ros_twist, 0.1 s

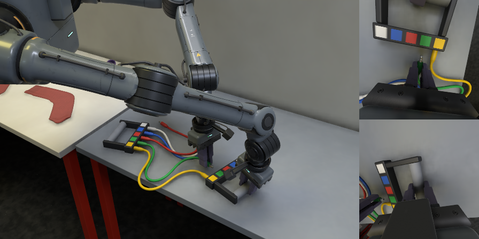R 598 -77 822, -9 29 -95, 68 -68 -27, 27. L 469 12 838, 5 -5 -100, -70 -71 0, 13. Base. Camera 496 -876 1589, -10 83 -55, 100 9 -4

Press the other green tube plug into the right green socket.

right_twist: {linear: {x: 0.000, y: 0.000, z: 0.000}, angular: {x: 0.00, y: 0.00, z: 0.00}}
right_gripper: {position: 0.000}
left_twist: {linear: {x: 0.011, y: 0.002, z: -0.018}, angular: {x: 0.00, y: 0.00, z: 0.00}}
left_gripper: {position: 0.000}
cmd_vel: {linear: {x: 0.000, y: 0.000}, angular: {z: 0.00}}
